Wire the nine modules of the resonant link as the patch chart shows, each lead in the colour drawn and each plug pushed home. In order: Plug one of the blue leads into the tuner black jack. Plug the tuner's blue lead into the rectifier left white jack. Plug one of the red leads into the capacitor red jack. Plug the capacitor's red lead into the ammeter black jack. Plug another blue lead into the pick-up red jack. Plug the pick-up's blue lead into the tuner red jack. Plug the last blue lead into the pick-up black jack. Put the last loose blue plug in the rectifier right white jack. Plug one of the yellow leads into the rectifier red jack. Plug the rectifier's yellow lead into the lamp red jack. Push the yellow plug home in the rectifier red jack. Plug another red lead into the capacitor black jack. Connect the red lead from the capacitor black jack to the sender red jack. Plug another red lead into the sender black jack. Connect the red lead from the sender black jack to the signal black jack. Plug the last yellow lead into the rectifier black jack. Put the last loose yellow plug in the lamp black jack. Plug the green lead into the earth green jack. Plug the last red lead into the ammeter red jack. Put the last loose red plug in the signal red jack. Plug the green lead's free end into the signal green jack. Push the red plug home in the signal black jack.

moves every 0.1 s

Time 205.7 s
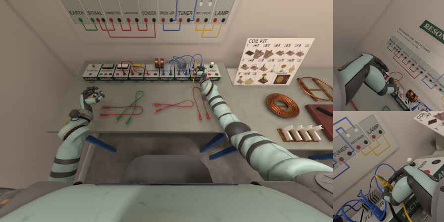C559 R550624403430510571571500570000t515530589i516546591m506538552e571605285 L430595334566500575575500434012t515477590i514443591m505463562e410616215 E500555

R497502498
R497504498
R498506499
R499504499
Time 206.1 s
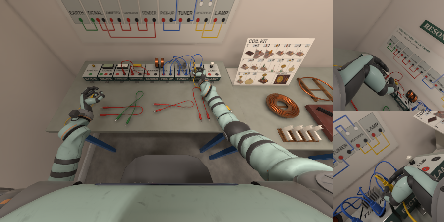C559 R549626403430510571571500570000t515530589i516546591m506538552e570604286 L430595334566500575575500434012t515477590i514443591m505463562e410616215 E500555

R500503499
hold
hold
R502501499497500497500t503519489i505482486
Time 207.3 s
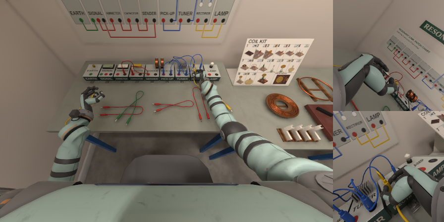C559 R550631404432527569571500570000t518529589i516546591m506538552e568605286 L430595334566500575575500434012t515477590i514443591m505463562e411616216 E500555

R502511498t500520488i504482486
R502510498
hold
hold
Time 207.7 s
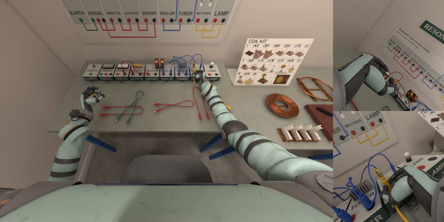C559 R550633404433527569571500570000t519530589i516546591m506538552e569604287 L430595334566500575575500434012t515477590i514443591m505463562e411616216 E500555

R501506498
R501507498
R501508498
R501509498
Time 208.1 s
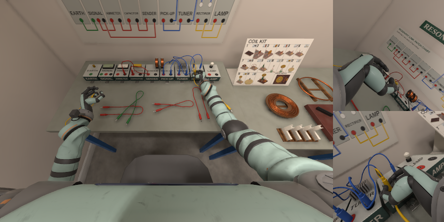C559 R550633404433527569571499570000t519530589i516546591m506538552e569604287 L430595334566500575575500434012t515477590i514443591m505463562e411616216 E500555

hold
hold
R501506498
R502503498
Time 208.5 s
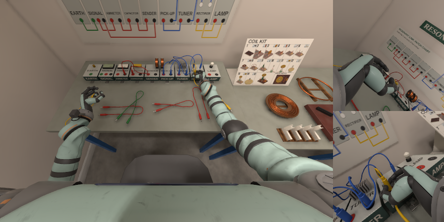C559 R550633404433527569571499570000t519530589i516546591m506538552e569604287 L430595334566500575575500434012t515477590i514443591m505463562e411616216 E500555

R501500499
R501497499
R501494498
R501492499
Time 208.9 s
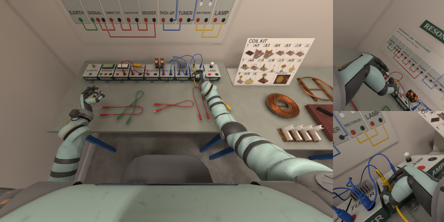C559 R550632403433528568571501570000t517530590i516546591m506538552e567605285 L430595334566500575575500434012t515477590i514443591m505463562e410616215 E500555

R501489499
R501487499
R501487499
R501490498501500501500
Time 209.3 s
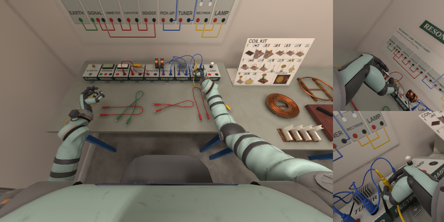C559 R550628403432527569571500570000t517530590i516546591m506538552e566606284 L430595334566500575575500434012t515477590i514443591m505463562e410616215 E500555

R497490499504500504500
R494490499508500507500
R494491498508500508500
R495493498507500507500
